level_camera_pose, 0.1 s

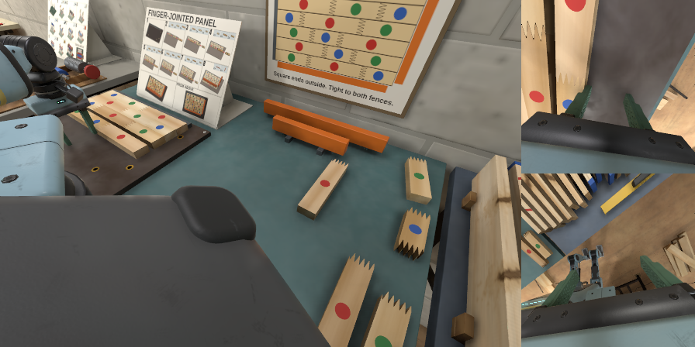R 307 84 -248, 0 100 0, 54 0 -84, 110. L -505 360 531, -2 100 0, -58 -1 -81, 58. Base. Head 57 44. Camera 1242, 0 69 72, 100 0 0
R577521188500600500554500416110 L374590383498600500442499419058 B500500500 E500500

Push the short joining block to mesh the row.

L375590385498600501442499419058
